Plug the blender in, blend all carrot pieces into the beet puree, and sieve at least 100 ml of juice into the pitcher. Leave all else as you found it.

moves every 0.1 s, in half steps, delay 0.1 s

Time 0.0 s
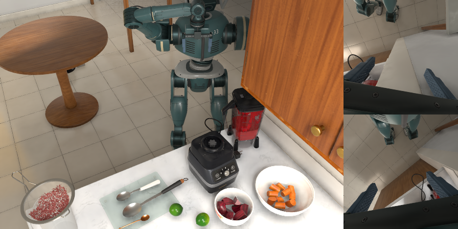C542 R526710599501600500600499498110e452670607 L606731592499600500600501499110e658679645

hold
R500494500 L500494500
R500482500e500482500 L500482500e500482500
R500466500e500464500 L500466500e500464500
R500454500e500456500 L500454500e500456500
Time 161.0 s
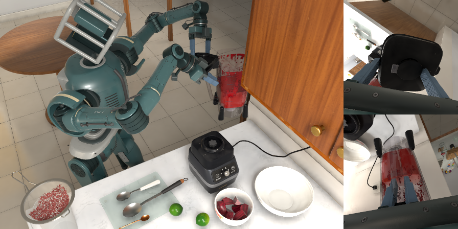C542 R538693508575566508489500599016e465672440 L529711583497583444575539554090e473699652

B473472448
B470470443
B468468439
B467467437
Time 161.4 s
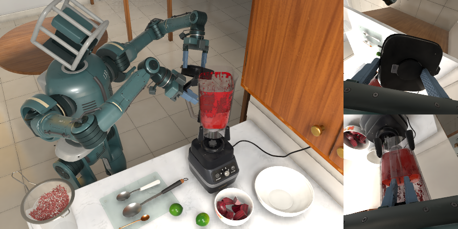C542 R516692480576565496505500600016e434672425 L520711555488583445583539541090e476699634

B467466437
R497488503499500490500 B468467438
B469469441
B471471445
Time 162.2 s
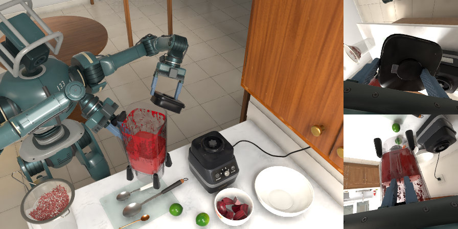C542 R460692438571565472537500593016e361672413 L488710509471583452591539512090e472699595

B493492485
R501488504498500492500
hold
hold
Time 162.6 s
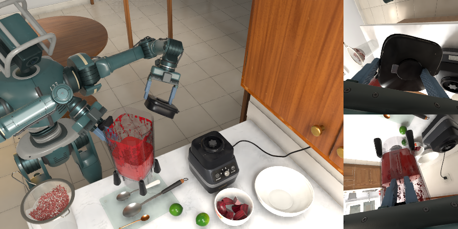C542 R451692434569566469542498591016e350672413 L482710502469583454592539508090e470699589

R498488501494500491500
hold
hold
hold
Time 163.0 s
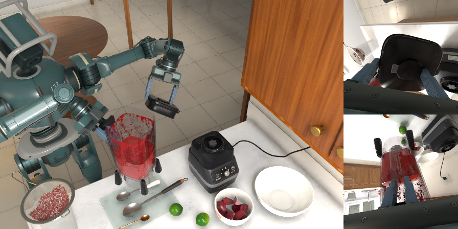C542 R452692434569565469542499591016e351672413 L482710503469583453592539508090e470700589

hold
R498488501494500491500
hold
R493492506498502492500
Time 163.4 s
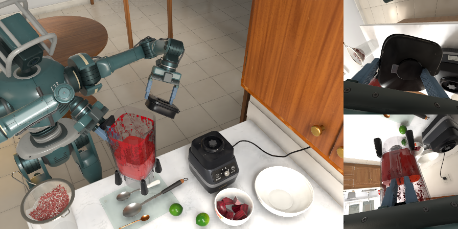C542 R452692434569565468542500591016e351672413 L482710503469583453592539508090e470700589

R483498513502508493500
R472502518503514497500
R461504527506520498500
R453510533508526498500
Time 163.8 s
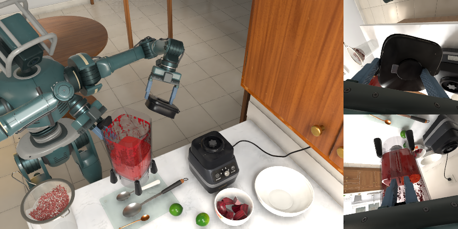C542 R448694437564569466549497587016e351671413 L483710503469583453592539508090e470700589

R449512536510528499500
R449512536511528501500
R450512538511528501500
R449512536509528502500
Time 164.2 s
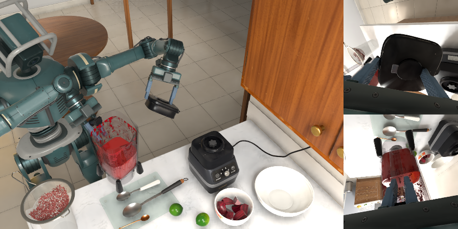C542 R437699445552576462567491574016e353669416 L482710503469583453592539508090e470699589

R448512536509528502500
R448514536509530502500e510486516
R448514536509530502500e504472522
R448514536509528504500e499468521
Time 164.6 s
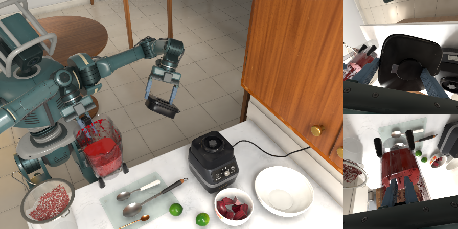C542 R426704453538583460583488555016e355667418 L482710503469583453592539508090e470699589

R448514536509528504500e500468523
R448514536507528504500e498464525
R448512538507528504500e500470523
R448512538510528506500e506486517
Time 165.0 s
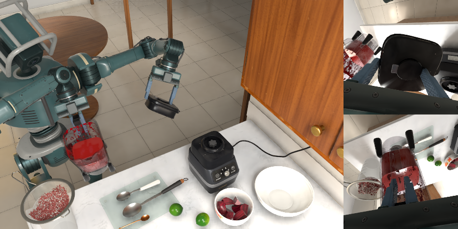C542 R417708460526589463592488537016e355662422 L482710503469583453592539508090e470700589

R448514538510528506500e508492514
R450514538510528506500e507492513
R453510535510526508500e504494509
R456506530510524508500e501496504
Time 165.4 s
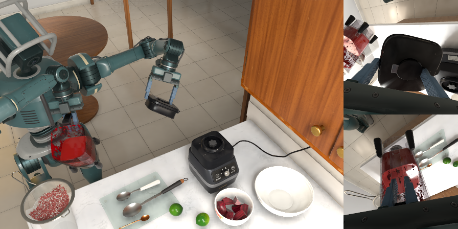C542 R405714470512595470599492512016e356661424 L482710503469583453592539508090e470700589

R461500518512520505500e492500494
R470494506516516504500e483506482
R480486493517510502500e474512472
R485480481519504501500e467518467
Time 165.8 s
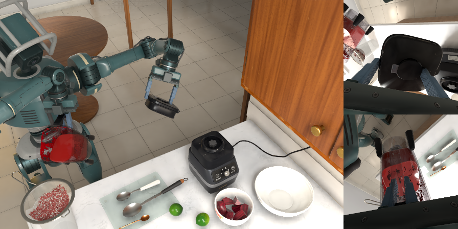C542 R397715473504598483600496496016e355663421 L482710503469583453592539508090e470699589

R490474471521502501500e459522463
R496472468520500499500e458520467
R499472471518500497500e467518476
R498476478514500498500e473512482
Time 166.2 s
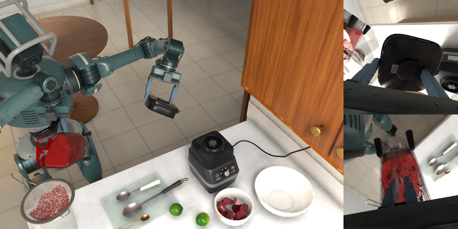C542 R396712467504600500600496495016e346669412 L482710503469583453592539508090e470700589

R499482488e486502493
Re499496502
Re503496503
R499490502501500502500e503494503
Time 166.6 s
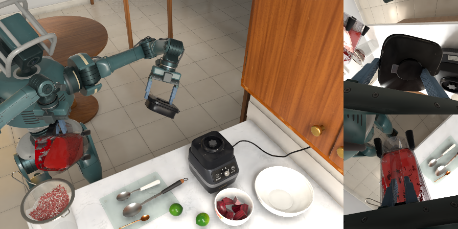C542 R396710464504600505600496495016e342671409 L482710503469583453592539508090e470700589

R498490501503500503500e501494504
R498492501501500504500e501494504
R500490500e501494504
Re501494502
